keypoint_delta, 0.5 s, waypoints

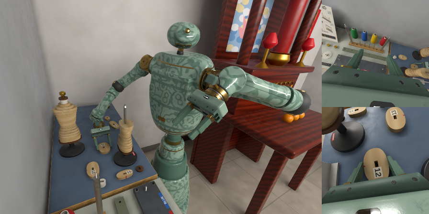R -295 668 808, 37 70 -61, -86 0 -52, 66. L 89 247 405, -66 65 -39, -52 -1 86, 67. Base. Camera 1485, 3 42 91, 100 -8 0

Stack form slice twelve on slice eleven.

R501466499497499498504499503 L500500500 B500500500
